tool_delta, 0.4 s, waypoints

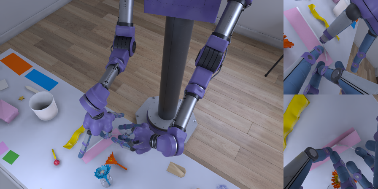R -188 979 519, -1 100 1, 78 1 -63, 0, tips 0 -8 179, 134 0 167, 2 8 180, -136 0 166. L -108 966 520, -83 38 40, -34 -93 17, 0, tips 0 -27 161, 32 -5 190, -1 -36 190, -32 -3 190. Camera 1770, 0 79 61, 100 1 0

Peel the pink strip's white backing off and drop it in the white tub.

R502500496500500504500t500501498i505500496m499498497r496500496 L500498492t500498498i501500500m500502500r500499500
